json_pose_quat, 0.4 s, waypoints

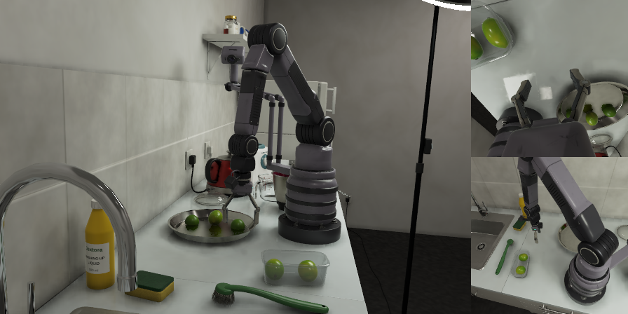R 331 74 120, 0 0 -100, 77 -64 0, 69. Camera 937 918 457, -56 -81 -16, -83 56 3
{"arm": {"position": [0.331, 0.074, 0.120], "rotation": [0.002, -0.904, -0.427, -0.001], "gripper": 0.069}}

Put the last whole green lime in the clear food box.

{"arm": {"position": [0.315, -0.091, 0.120], "rotation": [-0.002, -0.922, -0.387, 0.001]}}
